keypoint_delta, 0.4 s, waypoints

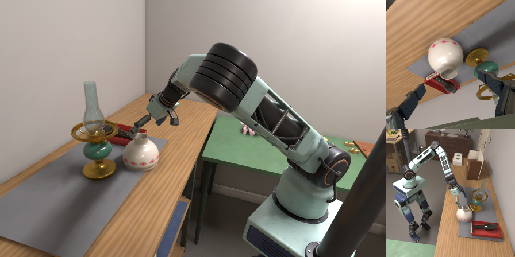R -152 424 783, -47 83 29, -54 -1 -84, 138. Base. Camera 604, 4 45 89, 100 -10 0

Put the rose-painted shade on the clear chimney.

R485530509500499500500500500 B500500500
